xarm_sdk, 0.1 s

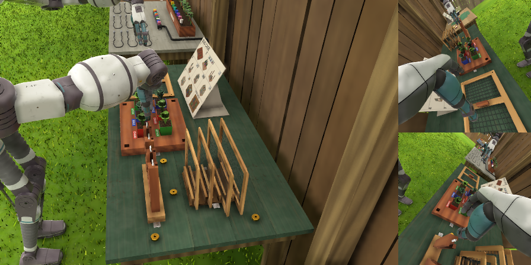R 624 -286 267, 1 -2 -100, 5 100 -2, 48, tips 21 24 153, 34 92 154, 9 93 154. L 641 455 276, 1 0 -100, -17 99 0, 119, tips 22 14 152, 30 -130 154, 6 -130 154. Base. Camera 569 -1377 939, 18 79 -58, 98 -20 3
right.set_servo_cartesian([624.1, -286.0, 266.7, -178.7, 0.9, 177.0])
right.set_gripper_position(342)
right.move_thumb(21.5, 23.9, 152.8)
right.move_index(33.9, 91.7, 154.5)
right.move_middle(9.3, 92.5, 154.2)
left.set_servo_cartesian([641.2, 455.0, 276.3, -179.9, 0.3, -170.3])
left.set_gripper_position(850)
left.move_thumb(21.6, 13.6, 151.9)
left.move_index(29.9, -129.7, 153.6)
left.move_middle(5.8, -130.2, 154.5)
base.move(0.0, 0.0, 0.0)

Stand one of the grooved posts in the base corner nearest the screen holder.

right.set_servo_cartesian([626.9, -330.8, 278.7, -179.0, 1.3, 162.0])
right.move_thumb(21.6, 23.8, 152.7)
right.move_index(33.9, 92.0, 154.5)
right.move_middle(9.3, 92.6, 154.1)
left.set_servo_cartesian([641.2, 455.0, 276.1, -180.0, 0.2, -170.3])
base.move(0.2, -0.1, 0.0)
